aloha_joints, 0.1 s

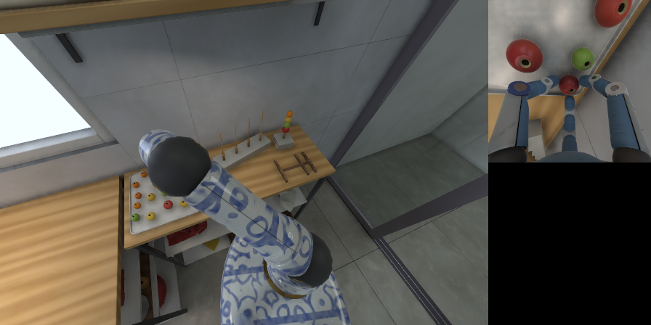R joints -65 45 -26 93 9 29 33, 500 379 33, 36 5 -93, 93 12 36, 37, tips 0 -28 147, 22 13 147, -22 13 147. Torso joints 483. Base. Camera 13 144 698, 58 -6 -81, -10 -99 0
[-1.131, 0.783, -0.460, 1.620, 0.164, 0.511, 0.580, 0.26, 0.000, -0.028, 0.147, 0.022, 0.013, 0.147, -0.022, 0.013, 0.147, 0.483, 0.000, 0.000, 0.000]

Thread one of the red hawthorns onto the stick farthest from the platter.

[-1.129, 0.787, -0.457, 1.619, 0.166, 0.506, 0.580, 0.11, 0.000, -0.023, 0.147, 0.017, 0.010, 0.147, -0.017, 0.010, 0.147, 0.483, 0.000, 0.000, 0.000]
